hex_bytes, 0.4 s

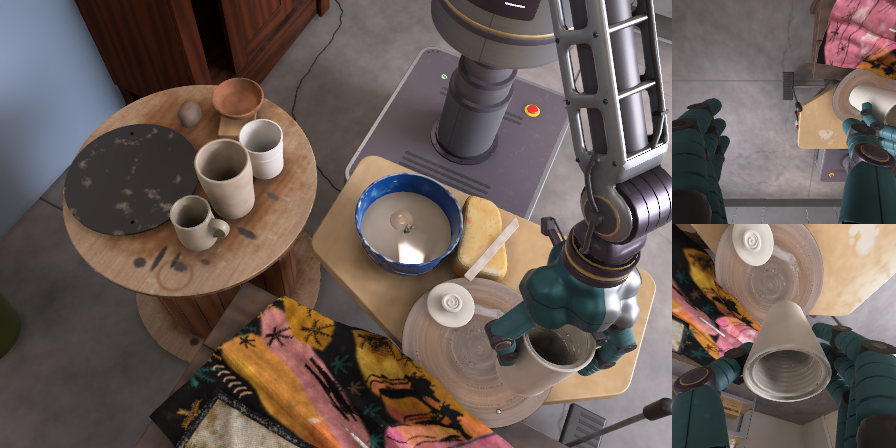R 340 876 267, 3 98 -18, 99 0 15, 99, tips 0 -61 232, 37 59 234, 0 66 235, -37 52 235. L 614 722 101, 0 100 0, -88 0 47, 202, tips 0 120 232, 37 -117 234, 0 -117 234, -37 -117 234. Camera 1640, 1 87 49, 100 -1 0

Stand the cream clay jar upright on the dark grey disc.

85E6B13A47FF80D8029498008008008008008008008008008008008007FA8007FC800800800000800800800800800800800800800800800800
